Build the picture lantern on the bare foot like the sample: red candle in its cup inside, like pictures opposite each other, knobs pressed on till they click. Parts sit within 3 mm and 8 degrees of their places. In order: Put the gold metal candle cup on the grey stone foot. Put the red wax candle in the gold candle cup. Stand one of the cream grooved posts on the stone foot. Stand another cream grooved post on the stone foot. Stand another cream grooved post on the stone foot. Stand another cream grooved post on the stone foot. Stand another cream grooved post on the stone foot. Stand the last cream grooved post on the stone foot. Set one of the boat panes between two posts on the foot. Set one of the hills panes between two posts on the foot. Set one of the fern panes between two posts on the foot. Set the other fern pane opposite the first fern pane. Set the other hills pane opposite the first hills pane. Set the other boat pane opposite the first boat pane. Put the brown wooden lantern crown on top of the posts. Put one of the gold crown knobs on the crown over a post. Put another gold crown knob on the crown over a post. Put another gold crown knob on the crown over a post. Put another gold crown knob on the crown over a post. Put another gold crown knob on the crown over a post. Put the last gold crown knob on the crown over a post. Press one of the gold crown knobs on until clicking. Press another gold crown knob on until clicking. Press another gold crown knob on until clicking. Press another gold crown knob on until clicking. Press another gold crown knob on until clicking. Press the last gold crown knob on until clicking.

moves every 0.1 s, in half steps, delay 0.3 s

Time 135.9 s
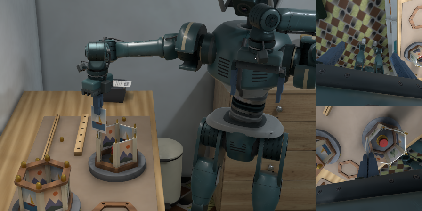C525 R454676606500600500549500587001e452643678 L566627540500600500407500537110e635585570

R500512500e501502504
hold
R500500500500498500500
hold
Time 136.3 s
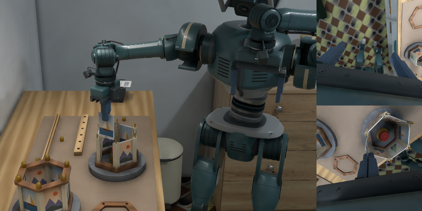C525 R459679602500600501545500589001e451644674 L566627540500600500407500537110e635585570

hold
hold
R500502500
R500506500
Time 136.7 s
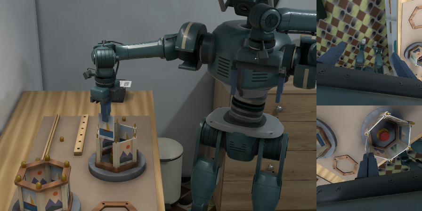C525 R459680602500600500544500590001e452644674 L566627540500600500407500537110e635585570

R500508500
R499508502
R499508502
R500508500
R501508498
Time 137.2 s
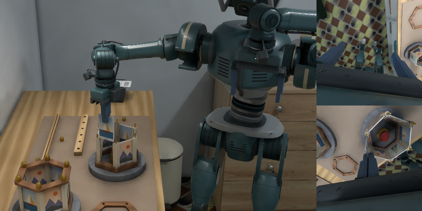C525 R459681602500600500544500590001e452644674 L566627540500600500407500537110e635585570

R500506500
R500504500
hold
hold
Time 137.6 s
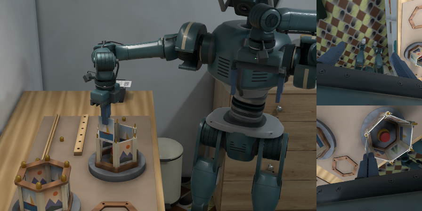C525 R459682602500600500544500590001e452644675 L566627540500600500407500537110e635585570

hold
R500510500
R500526500
R500548500
R500566500
